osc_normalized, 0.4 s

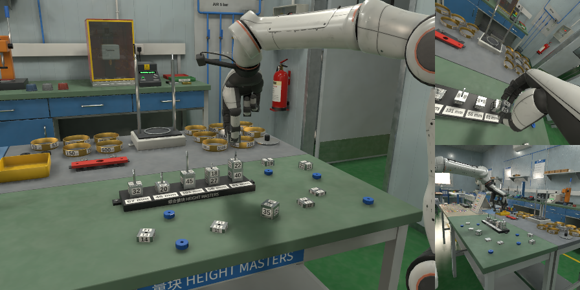R 648 120 963, -1 0 -100, 95 -31 -1, 30, tips 21 39 177, 34 90 178, 9 90 178, -14 61 79, -31 59 72. Base. Camera -243 532 1219, 89 -36 -29, -38 -93 1

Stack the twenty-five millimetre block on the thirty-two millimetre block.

[0.091, 0.580, 0.003, -0.007, -0.004, 0.163, 0.79, 0.000, 0.000, 0.000, 0.000, 0.000, 0.000, 0.000, 0.000, 0.000, 0.000, 0.000, 0.000, 0.000, 0.000, 0.000, 0.000, 0.000, 0.000]
